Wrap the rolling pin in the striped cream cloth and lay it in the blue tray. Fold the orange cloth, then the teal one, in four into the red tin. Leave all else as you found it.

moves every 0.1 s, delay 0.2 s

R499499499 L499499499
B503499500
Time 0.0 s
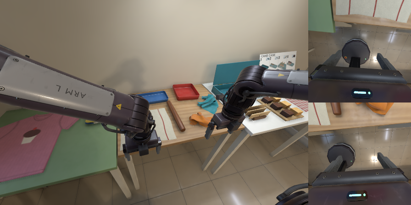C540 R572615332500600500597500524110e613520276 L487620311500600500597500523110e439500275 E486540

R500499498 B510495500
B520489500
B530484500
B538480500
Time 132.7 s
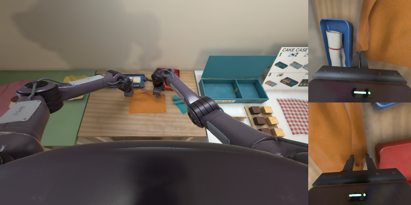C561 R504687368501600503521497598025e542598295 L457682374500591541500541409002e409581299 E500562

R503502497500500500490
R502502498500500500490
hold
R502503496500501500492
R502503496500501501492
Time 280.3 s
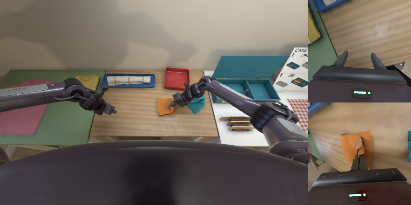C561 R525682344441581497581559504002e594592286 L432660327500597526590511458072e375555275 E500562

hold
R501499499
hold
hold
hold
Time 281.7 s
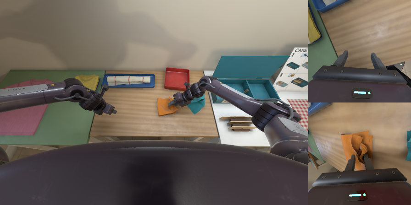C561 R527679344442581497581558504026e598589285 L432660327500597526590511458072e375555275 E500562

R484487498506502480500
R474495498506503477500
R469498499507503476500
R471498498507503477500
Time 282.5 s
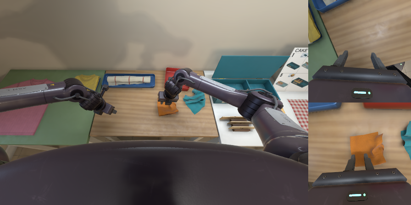C561 R512671343494599515600505503026e579589298 L432660327500597526590511458072e376555275 E500562

R502499498500500499500
hold
hold
R497511502507499499510
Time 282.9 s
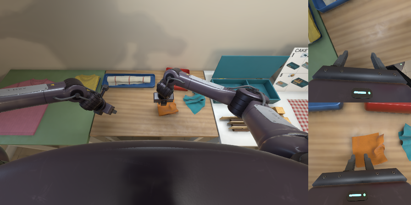C561 R510671343500598518600499503026e576589299 L432660327500596526590511458072e375555275 E500562

R494521503514498497500e499505496
R494525502515498497500e498505497
R494524502514498497500e496505498
R497524500510499498500 L501499499
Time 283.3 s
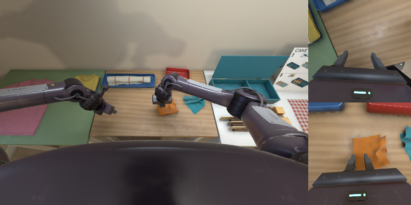C561 R509677345503595530600496504026e576591298 L432660327500597526590511459072e376555275 E500562

R499520500
R501511500
R501503499
hold
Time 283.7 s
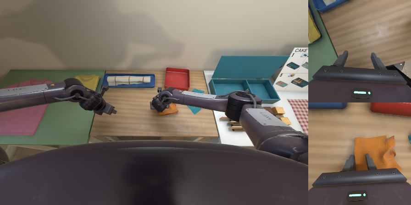C561 R507686346505591541600493505036e574592297 L432660327500596526590511459072e376555275 E500562

hold
R501503498500500500464
hold
R501504498
hold
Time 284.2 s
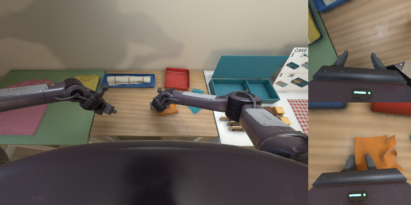C561 R507686346504591541600494505036e575592297 L432660327500596526590511459072e375555275 E500562

hold
hold
R502504497
hold
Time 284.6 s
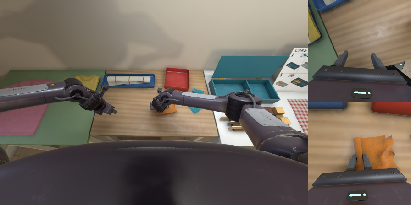C561 R507686346504591542600494505010e575592297 L432660327500596526590511458072e376555275 E500562

hold
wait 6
R503503497
R503496498
R503488498
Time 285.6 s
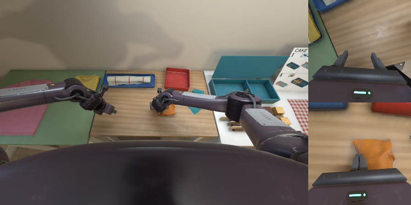C561 R507686346504591542600494505003e575592297 L432660327500596526590511458072e376555275 E500562

R501483499
R501484499
R501490499
hold
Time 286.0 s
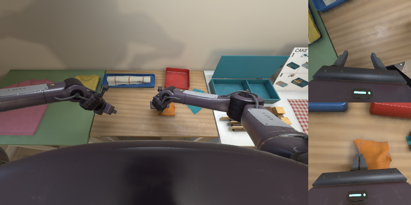C561 R507681345504591541600494505002e577592297 L432660327500597526590511458072e375555275 E500562

hold
hold
R502484500e501495503
R505467501500501500500e505492504
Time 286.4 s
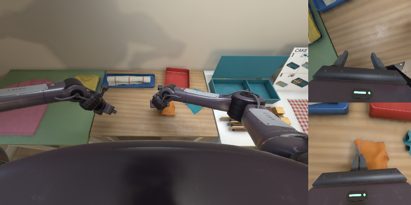C561 R507680345504591541600493505002e577592297 L432660327500596526590511459072e376555275 E500562

R509457504e507492504
R513455507501502501500e509490503
R520458516502503502500
R527463524502503502500
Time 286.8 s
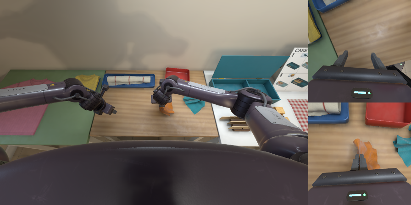C561 R510663347504591542600494503002e581588298 L432660327500597526590511458072e376555275 E500562

R531469528502503503500
R532472530503503504500
R535477530503503504500
R537482530503502503500
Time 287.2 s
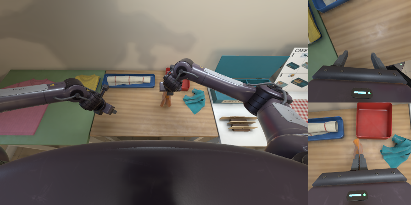C561 R523649359502590544600499498002e590581297 L432660327500597526590511458072e375555275 E500562

R540487530503502502500
R542492529503502502500e517487493
R543497528502502502500
R543500528501502501500
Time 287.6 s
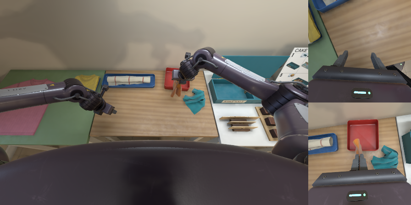C561 R540643373500588548600503495002e600575293 L432660327500596526590511458072e375555275 E500562

R543500527501502501500
R543500527502502501500
R542502528502502501500
R539506527501502501500
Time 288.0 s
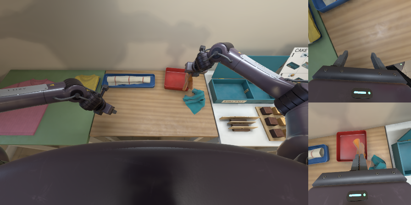C561 R559643386500587549600504492002e604573291 L432660327500597526590511458072e375555275 E500562

R530510523500502501500
R521512517499501500500
R511508509
hold
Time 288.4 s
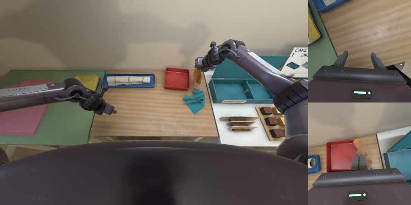C561 R573648397500587549599506490002e600573294 L431660327500596526590511459072e375555275 E500562

hold
hold
hold
hold
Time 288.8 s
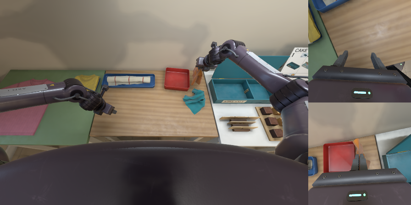C561 R574648398500587549599505490002e600573294 L432660327500596526590511458072e375555275 E500562

hold
hold
hold
hold
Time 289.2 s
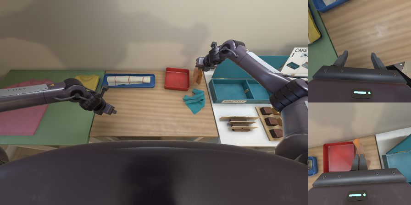C561 R574648398500587549599505490002e600573294 L432660327500597526590511458072e375555275 E500562

hold
hold
hold
hold
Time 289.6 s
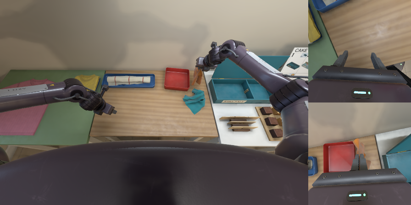C561 R574648398500587549599505490002e600573294 L432660327500596526590511458072e375555275 E500562

hold
hold
hold
hold
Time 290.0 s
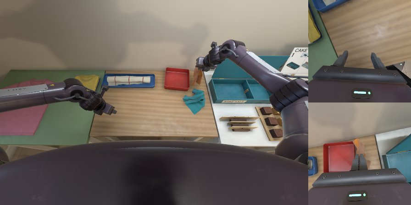C561 R574648398500587549599505490002e600573294 L432660327500597526590511458072e375555275 E500562

hold
hold
hold
hold
hold
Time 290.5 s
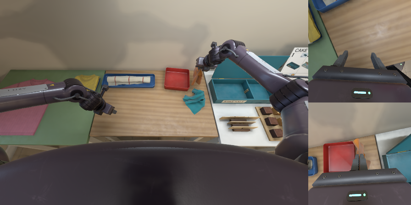C561 R573648398500587549599505490002e600573294 L432660327500597526590511458072e375555275 E500562

R497514499499500499500e490502507
R494529500499501498500e482507512
R486533501499501497500
R478531500498501496500
